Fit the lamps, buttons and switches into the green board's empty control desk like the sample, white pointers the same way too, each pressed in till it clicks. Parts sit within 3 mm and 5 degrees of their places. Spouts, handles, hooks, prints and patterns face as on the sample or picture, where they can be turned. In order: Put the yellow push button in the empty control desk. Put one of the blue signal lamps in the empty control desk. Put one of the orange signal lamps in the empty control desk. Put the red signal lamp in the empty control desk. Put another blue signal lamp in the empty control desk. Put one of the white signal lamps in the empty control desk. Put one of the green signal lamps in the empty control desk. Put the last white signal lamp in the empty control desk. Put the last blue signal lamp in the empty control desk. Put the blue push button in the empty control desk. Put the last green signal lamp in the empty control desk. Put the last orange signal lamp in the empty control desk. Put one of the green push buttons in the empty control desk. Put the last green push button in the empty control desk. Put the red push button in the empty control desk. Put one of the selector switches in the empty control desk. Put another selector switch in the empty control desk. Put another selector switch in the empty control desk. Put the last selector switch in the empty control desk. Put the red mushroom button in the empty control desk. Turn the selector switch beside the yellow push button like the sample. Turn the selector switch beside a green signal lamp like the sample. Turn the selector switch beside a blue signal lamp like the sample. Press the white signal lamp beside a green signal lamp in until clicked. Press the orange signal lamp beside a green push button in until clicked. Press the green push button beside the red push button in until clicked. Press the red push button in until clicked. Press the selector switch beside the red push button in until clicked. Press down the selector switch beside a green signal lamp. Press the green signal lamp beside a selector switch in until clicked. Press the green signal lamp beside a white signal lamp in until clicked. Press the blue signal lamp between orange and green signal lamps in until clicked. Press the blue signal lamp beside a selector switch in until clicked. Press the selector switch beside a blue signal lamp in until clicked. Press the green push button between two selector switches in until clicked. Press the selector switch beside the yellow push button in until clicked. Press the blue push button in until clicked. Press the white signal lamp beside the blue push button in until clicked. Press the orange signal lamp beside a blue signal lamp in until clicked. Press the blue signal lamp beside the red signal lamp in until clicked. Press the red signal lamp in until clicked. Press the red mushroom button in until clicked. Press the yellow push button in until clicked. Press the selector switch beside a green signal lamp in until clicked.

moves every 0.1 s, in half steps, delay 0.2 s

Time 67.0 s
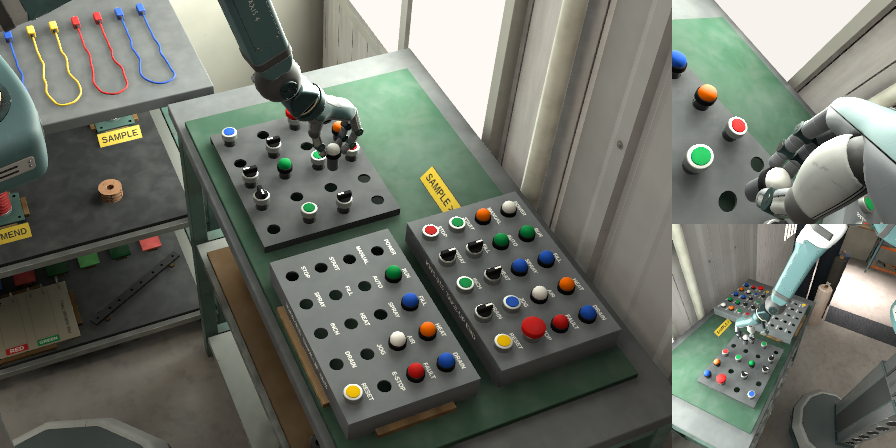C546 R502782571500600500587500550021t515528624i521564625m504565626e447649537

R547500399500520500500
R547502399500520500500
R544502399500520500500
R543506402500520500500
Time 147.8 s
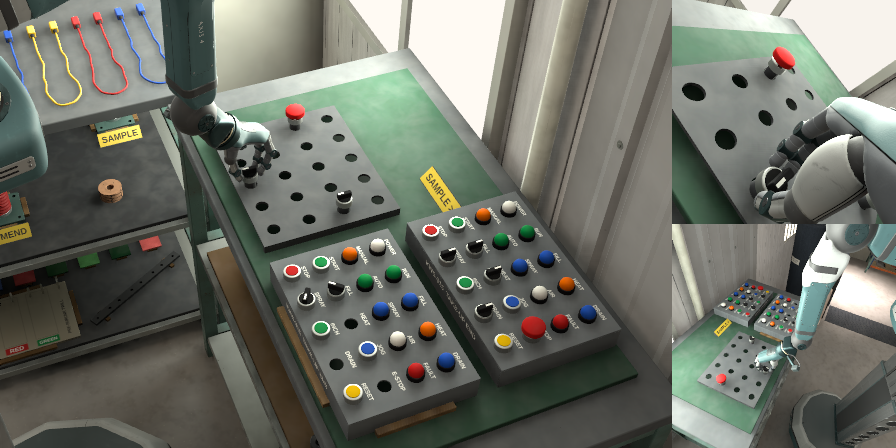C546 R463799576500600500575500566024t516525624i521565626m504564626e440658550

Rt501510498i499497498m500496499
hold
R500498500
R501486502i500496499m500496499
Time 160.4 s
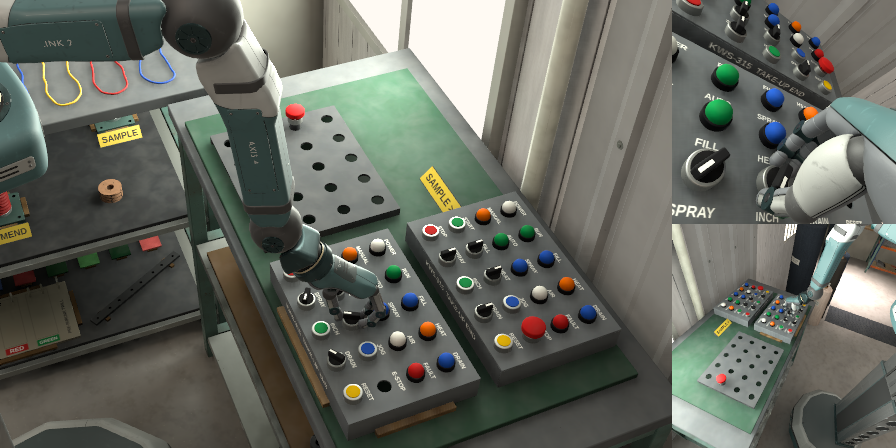C546 R510795489500600500600500493022t515529625i521566625m504566625e461657489

R500494500t500499500i500501500m500501500
R500490500t500497500i500503500m500504500
R500474500t500495500i500505500m500506500
R498450501t500486500i500513500m500513500
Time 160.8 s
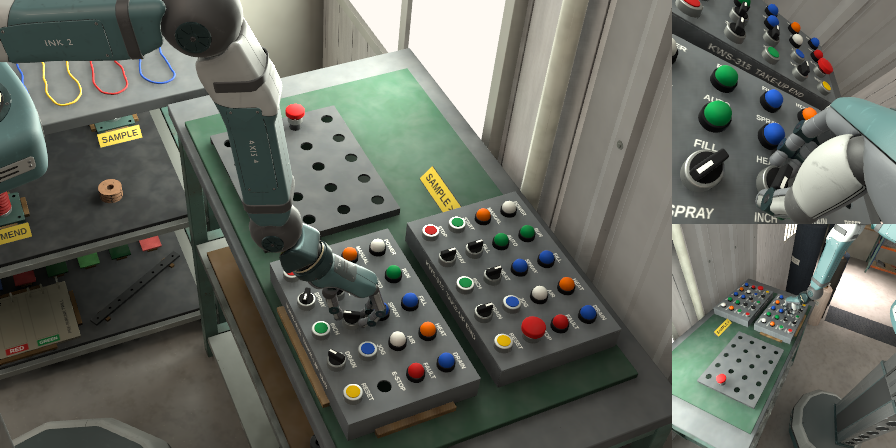C546 R510795489500600500600500493024t515528625i521566625m503567625e461656489

R498422507500498500500t500489500i500510500m500509500
R496408517500496500500
R489420543500490500500m501501500
R485446572501484502500
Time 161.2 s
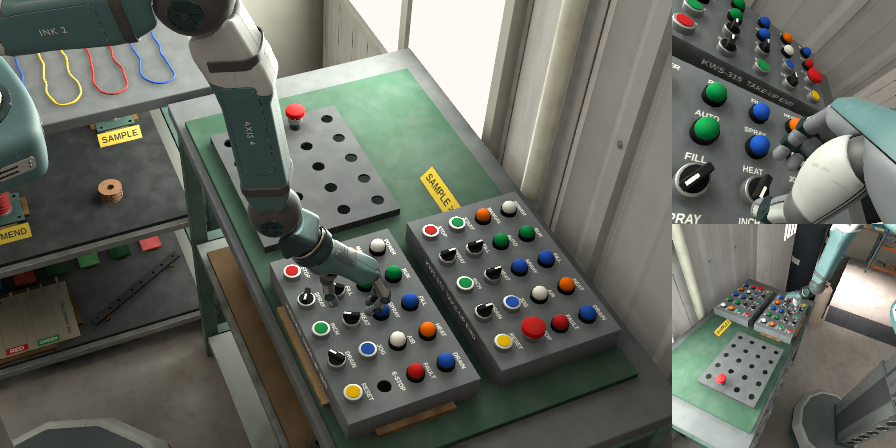C546 R510785490501600500600499494045t515517625i521577625m503578625e458647489

R481474593500480503500
R477492604500478500500
R477500610500476500500
R477500610500476500500
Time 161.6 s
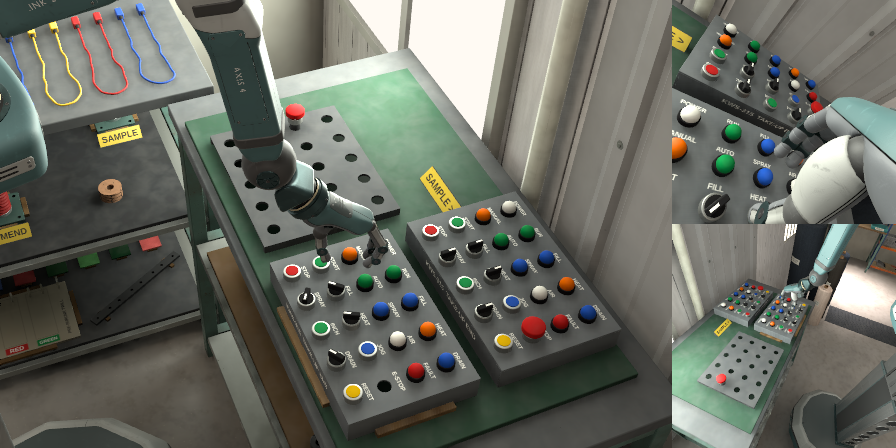C546 R506772503500600500600500504049t515515625i521578625m504579625e454635497

R475500611500476500500
R475500611500476500500
R475500611500476500500
R474500613500476500500
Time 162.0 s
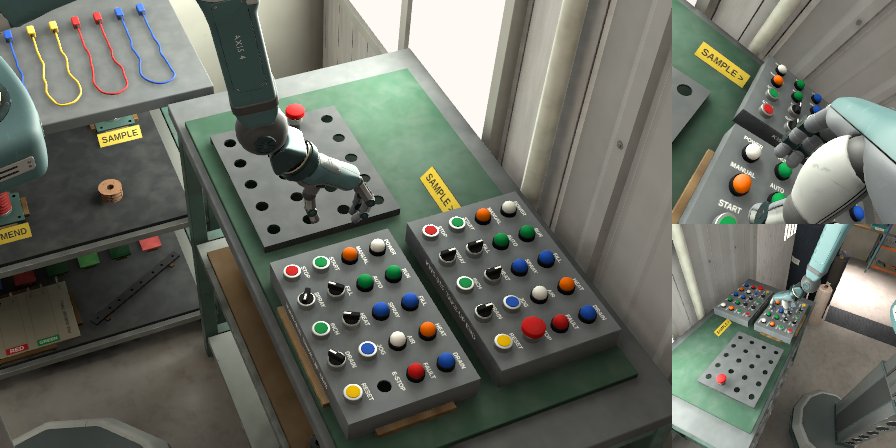C546 R502772523500600500598500520049t515515625i521578625m504579625e452635511

R475500611501476502500
R475500611501476502500
R475500611502478499500
R472500611502478499500
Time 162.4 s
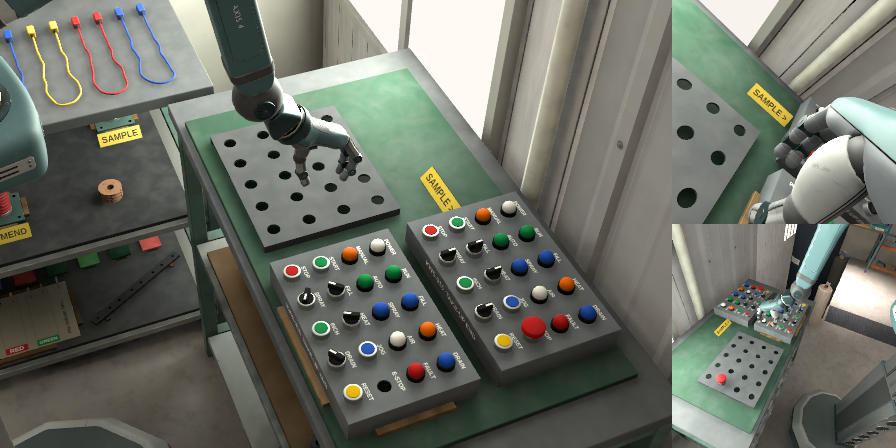C546 R497772548500600499592500539049t515515625i521578625m504579625e448635524

R472500611500478500500
R474500610500478500500
R475500611500480500500
R474500610501480502500
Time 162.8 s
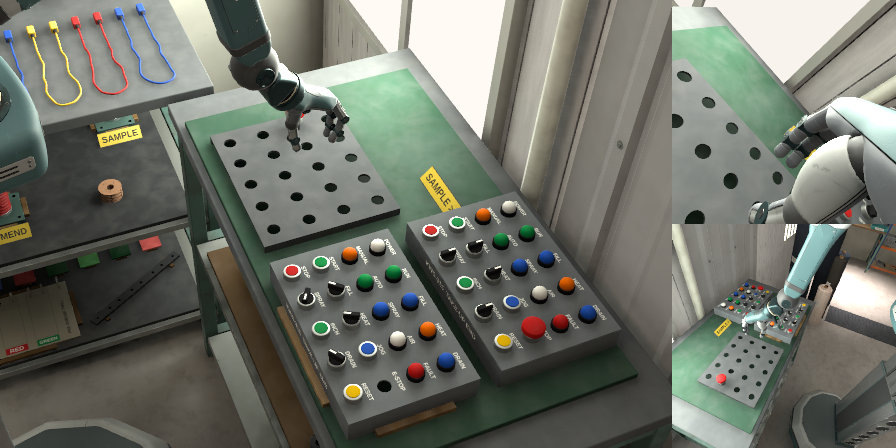C546 R492772571500600500584500554049t515515625i521578625m504579625e443637536

R474500610501482502500
R474498610502482499500
R473502608502482499500
R476510603502484499500
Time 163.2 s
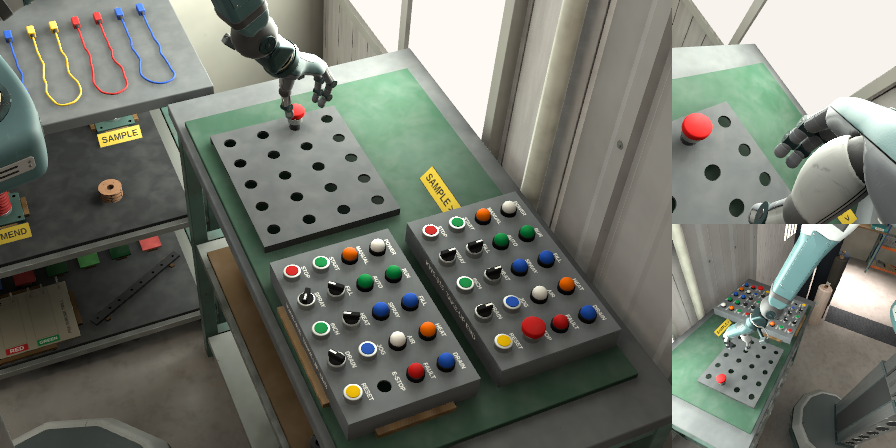C546 R487772591500600499577501564049t515515625i521578625m504579625e437641546

R483546576500490500500
R489580546500494500500
R492592522
R496584508
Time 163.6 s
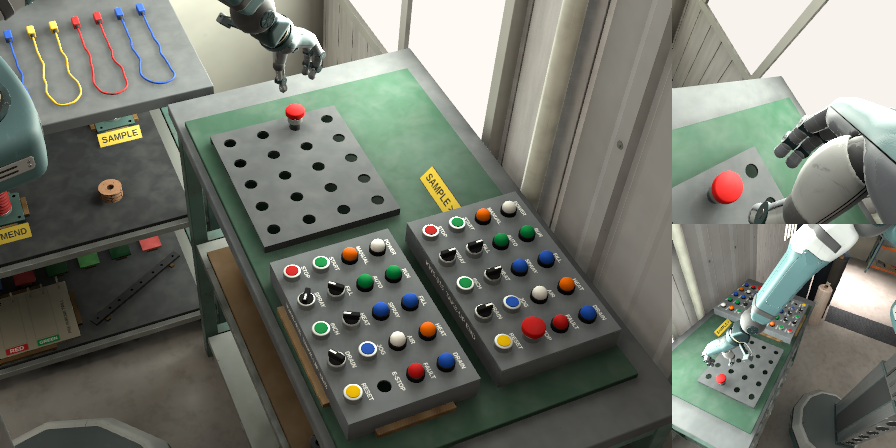C546 R482776615500600499568501574049t515515625i521579625m504579625e433650555

R498560501502500499500
R499536498
hold
R500504500
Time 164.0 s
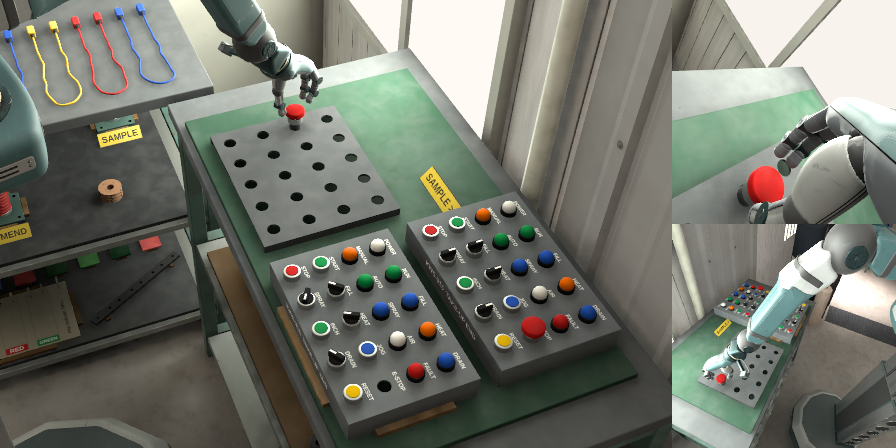C546 R482793618500600499567501575049t515515625i521579625m504579625e434666558

hold
hold
Rt500506500i500495500m500495500
hold
Rt500506500i500495500m500495500
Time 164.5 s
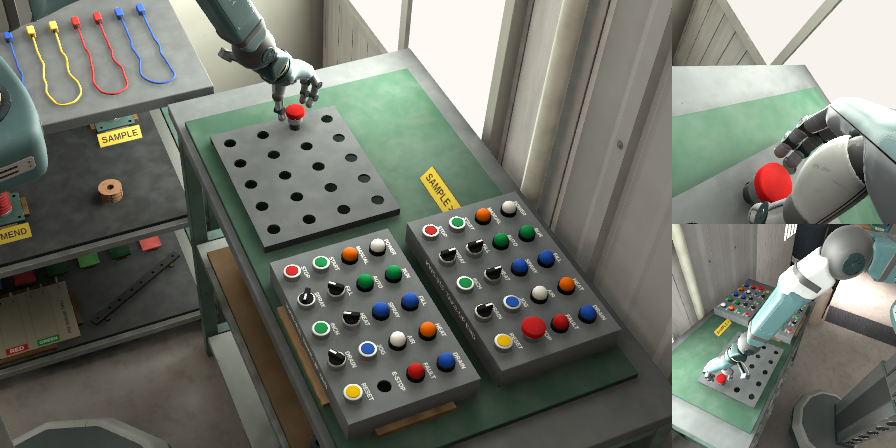C546 R481795618500600500566500575049t515515625i521579625m504579625e434668558

Rt500505500i500495500m500495500
Rt500505500i500495500m500495500
Rt500505500i500495500m500495500
Rt500505500i500495500m500495500
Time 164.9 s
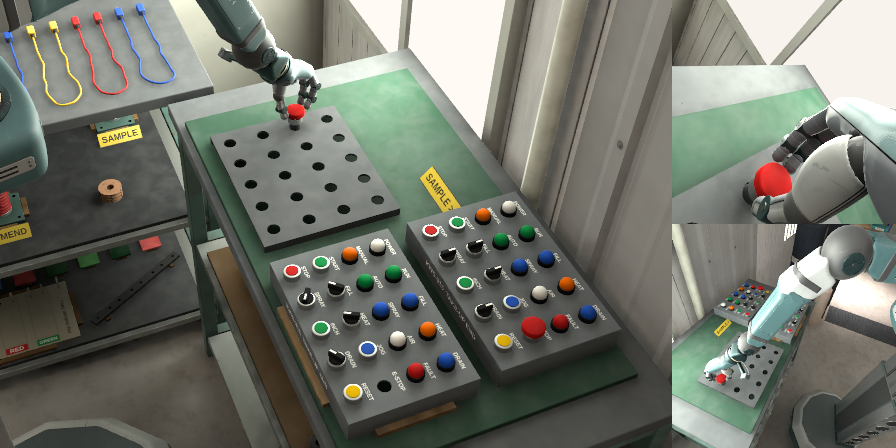C546 R482795618500600500566500575035t515522625i521572625m504572625e434668558

Rt500500499i500498500m499500500
Rt500505498m500499499
Rt500510498i499496499m500498499
R500498500t501513497i499494498m500496498
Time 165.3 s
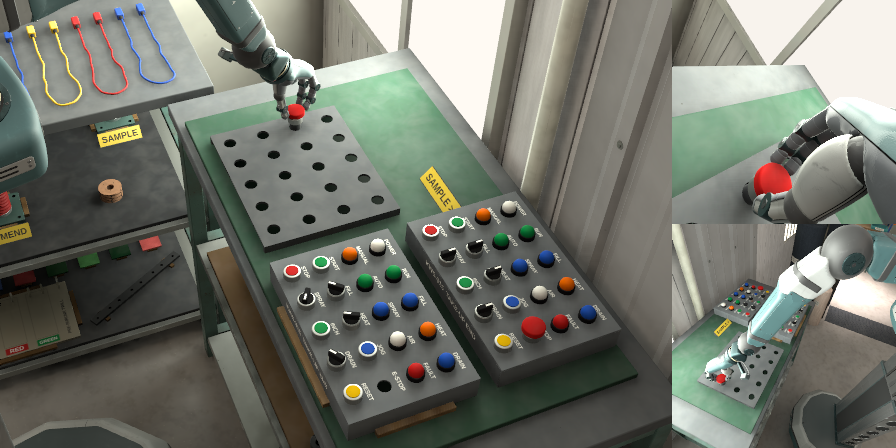C546 R482795618500600500566500575031t515523625i522569626m504569626e434668558

R500486500t500508499i499496499m500497499
R502468499
R502440493
R503418482500502500500
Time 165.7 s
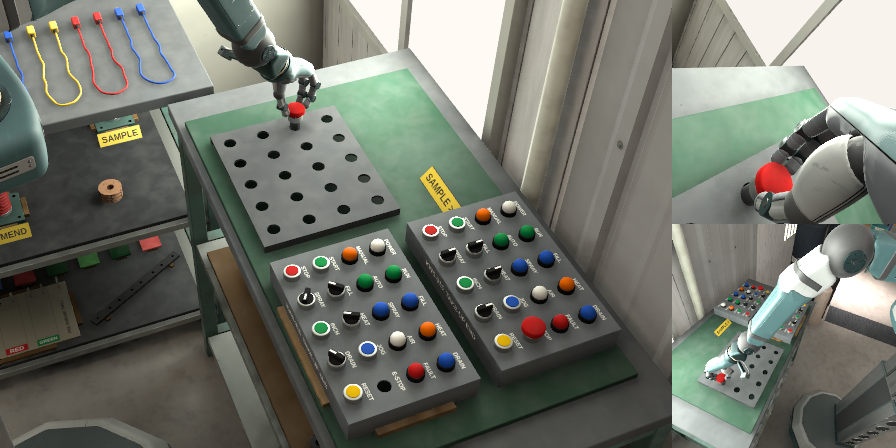C546 R482793618500600500566500575030t515525624i521569625m504570625e434667558

R511418454500508500500
R520436427500512500500t501509498i500494499
R524466407498516501500t501510498m500496499
R530488398498518501500i500493498
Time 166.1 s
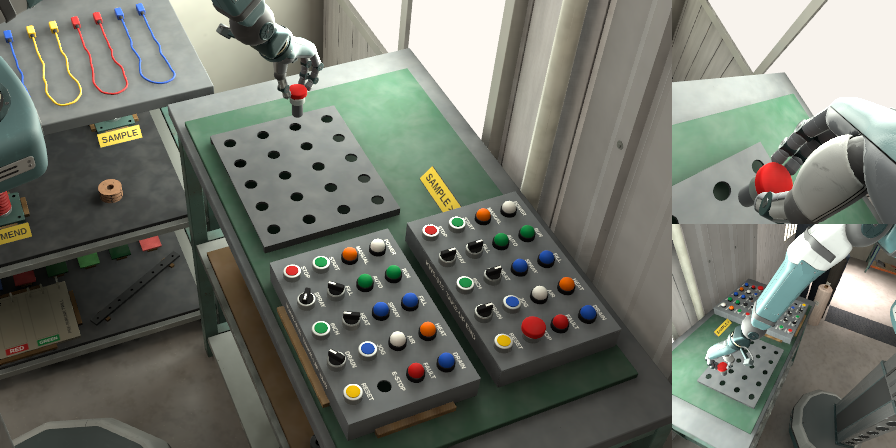C546 R483778611500600500569499572030t515525624i521569625m504570625e434652555

R529498393498518501500
R530500392500518500500t500509498i500495498
R529500391500520500500t500508498i500496499m501497499
R532500391500520500500t500507498
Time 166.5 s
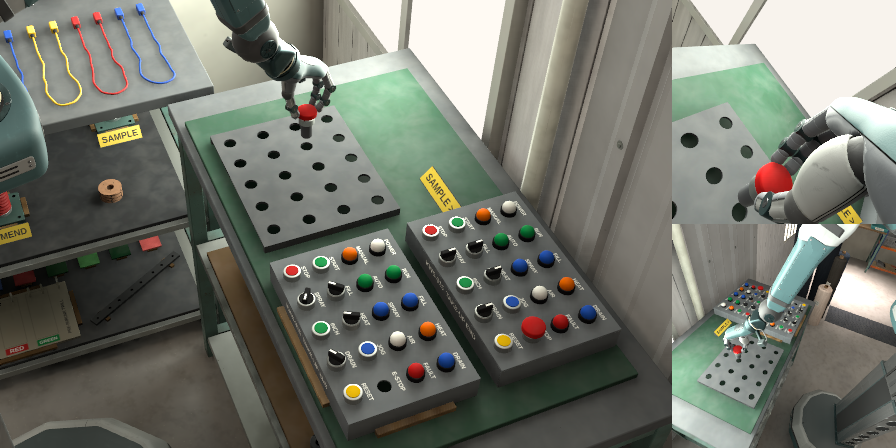C546 R489775590500600500578500563029t515525624i521568625m504569625e439643546

R532500391498522501500t500508498
R530500389498522501500
R529500391500522500500
R530500389499522498500
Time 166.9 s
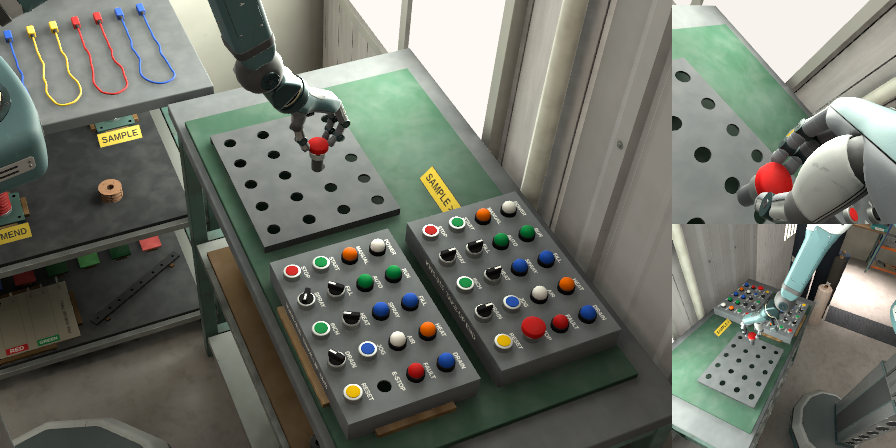C546 R495775567500600500587500550030t515524624i521569625m504570625e445640535

R530500389500522500500m500497499
R532500391500524500500t501507499
R529500391498524501500t501508499
R530500389498524501500t501507499
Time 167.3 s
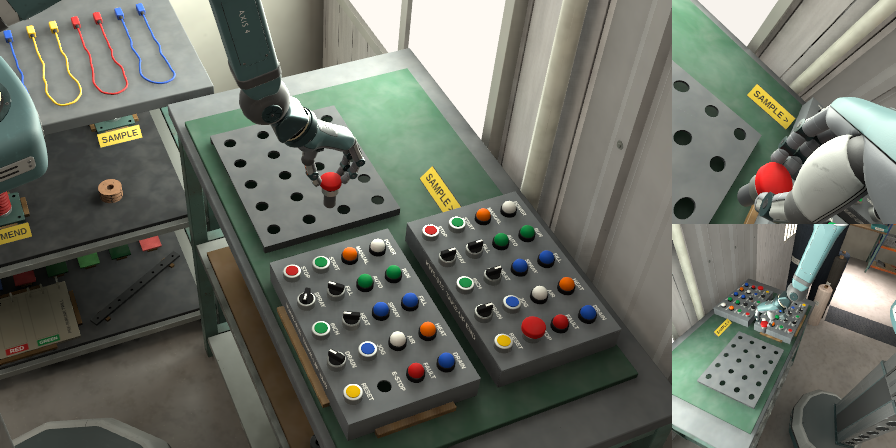C546 R501775545500600500594500534030t515525624i521569625m504570625e450638523

R530500389499524498500t501508498
R530500389499524498500
R528500389500522500500
R528500389500522500500
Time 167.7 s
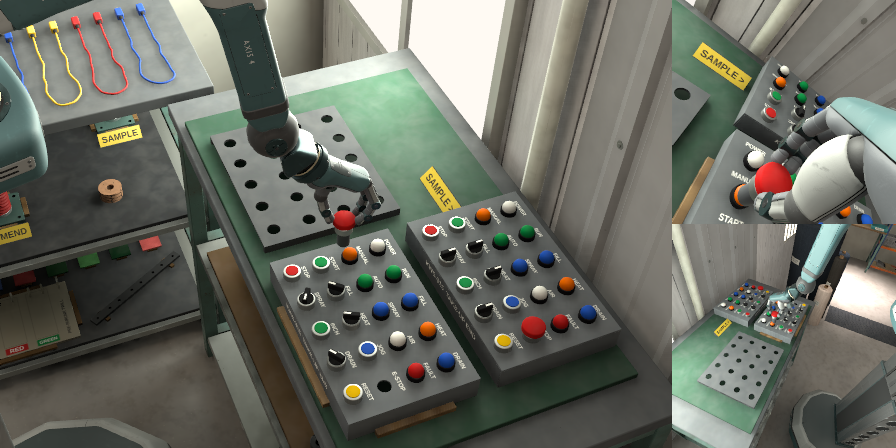C546 R507775522500600500598500517030t515525624i521569625m504570625e454638510

R528500389500522500500t500507499
R528500389500522500500t500508499
R529498388500522500500
R528498389500522500500t500507499
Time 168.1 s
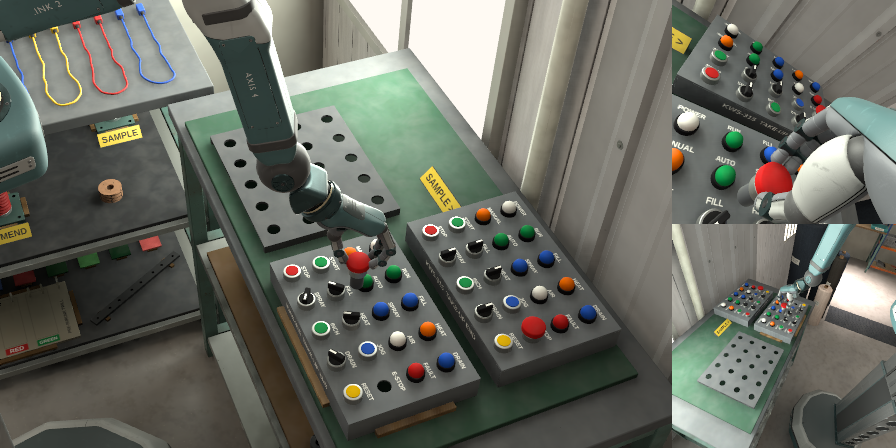C546 R512775499500600500600500500030t515524624i521569625m504570625e455639497

R529500391499520498500t501508498
R529502391499520498500t501509498i500494499m500496499
R526512396500518500500t501511498
R522524407500516500500
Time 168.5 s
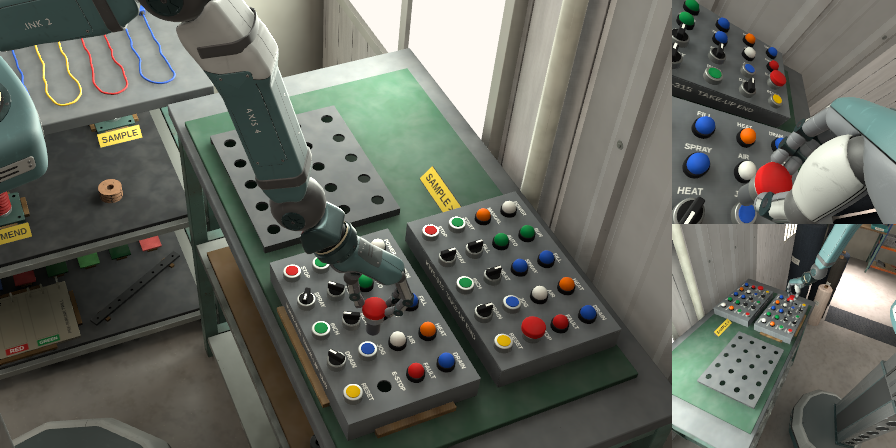C546 R519775476500600500599500485030t515525624i521569625m504570625e456641484

R513532437500510500500
R506532469
R501520489499502498500
Rt500506499i499496499
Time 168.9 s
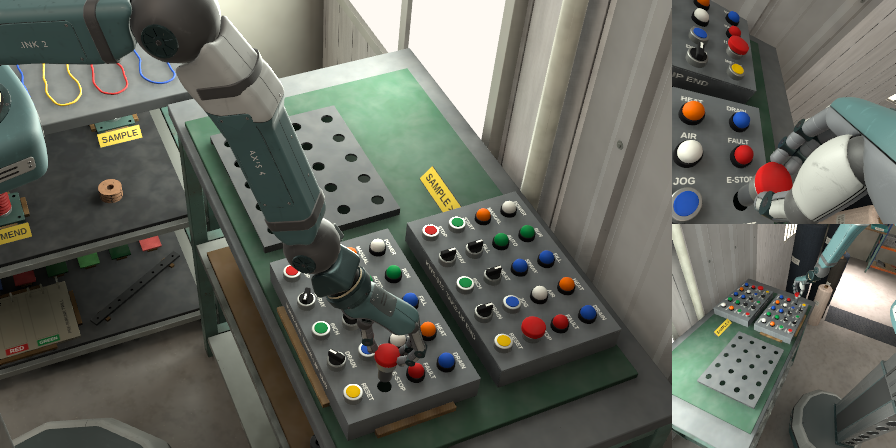C546 R523780460499600500597501475029t515525624i522569625m504570625e456648474

hold
Rm500497499
R500500500
R498504501
